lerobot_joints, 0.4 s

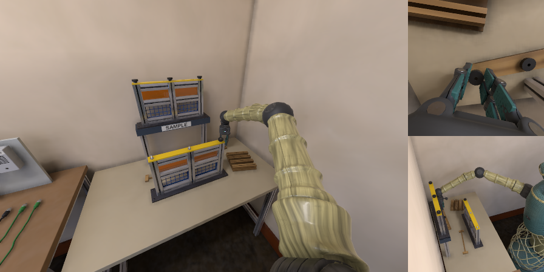R joints 113 46 28 55 131 66 24, 868 -683 63, 0 -1 -100, 54 84 -1, 28. Torso joints 556. Base. Head -31 30. Camera 129 -48 679, 74 -44 -50, -51 -86 0
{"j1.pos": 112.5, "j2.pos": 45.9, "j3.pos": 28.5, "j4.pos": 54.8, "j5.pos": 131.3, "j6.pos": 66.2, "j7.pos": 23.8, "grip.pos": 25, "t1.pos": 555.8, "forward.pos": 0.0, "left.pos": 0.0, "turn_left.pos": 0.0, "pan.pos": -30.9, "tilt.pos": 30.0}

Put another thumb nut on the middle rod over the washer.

{"j1.pos": 124.9, "j2.pos": 49.7, "j3.pos": 26.8, "j4.pos": 69.5, "j5.pos": 124.8, "j6.pos": 68.1, "j7.pos": 18.8, "grip.pos": 18, "t1.pos": 555.8, "forward.pos": 0.1, "left.pos": 0.0, "turn_left.pos": 0.0, "pan.pos": -30.9, "tilt.pos": 30.0}
